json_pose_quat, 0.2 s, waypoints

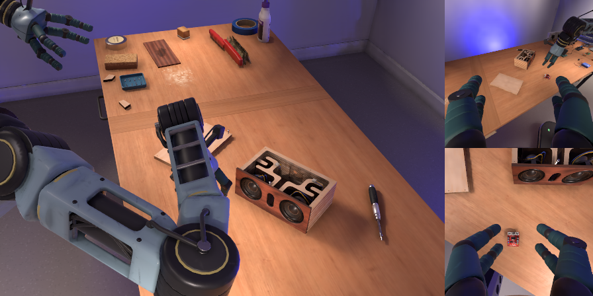R 363 -344 118, 24 -6 -97, -17 -99 2, 55, tips 19 -36 131, 19 36 131, -19 36 131, -19 -36 131. L 457 52 311, 24 -87 -42, -96 -28 1, 112, tips 19 66 131, 19 -66 131, -19 -66 131, -19 66 131. Camera -202 -676 779, 68 35 -64, 47 -88 2
{"right": {"position": [0.363, -0.344, 0.118], "rotation": [0.019, 0.989, -0.081, 0.125], "gripper": 0.055, "thumb": [0.019, -0.036, 0.131], "index": [0.019, 0.036, 0.131], "middle": [-0.019, 0.036, 0.131], "ring": [-0.019, -0.036, 0.131]}, "left": {"position": [0.457, 0.052, 0.311], "rotation": [0.329, 0.675, -0.504, 0.426], "gripper": 0.112, "thumb": [0.019, 0.066, 0.131], "index": [0.019, -0.066, 0.131], "middle": [-0.019, -0.066, 0.131], "ring": [-0.019, 0.066, 0.131]}}

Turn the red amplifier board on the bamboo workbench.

{"right": {"position": [0.349, -0.325, 0.074], "rotation": [0.011, 0.990, -0.108, 0.091]}, "left": {"rotation": [0.329, 0.675, -0.504, 0.427]}}
